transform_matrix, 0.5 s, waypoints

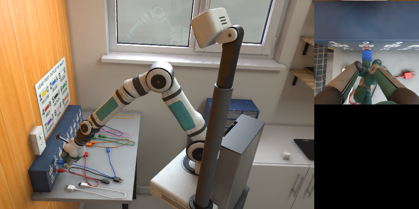R 600 323 93, 43 34 -84, -18 -88 -44, 22, tips 0 24 109, -22 9 81, 14 20 147, 4 -8 129, -24 -7 147. Base. Camera -285 825 944, 51 -71 -48, -80 -60 5
matrix: 0.884 -0.177 0.434 0.600 -0.340 -0.879 0.335 0.323 0.322 -0.444 -0.836 0.093; gripper: 0.022; thumb: 0.000 0.024 0.109; index: -0.022 0.009 0.081; middle: 0.014 0.020 0.147; ring: 0.004 -0.008 0.129; little: -0.024 -0.007 0.147
base: 0.000 0.000 0.000

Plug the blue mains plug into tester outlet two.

matrix: 0.884 -0.177 0.433 0.595 -0.340 -0.878 0.335 0.319 0.321 -0.444 -0.837 0.093; gripper: 0.029; thumb: 0.000 0.028 0.100; index: -0.020 0.007 0.094; middle: 0.015 0.020 0.147; ring: 0.009 -0.012 0.122; little: -0.023 -0.008 0.147
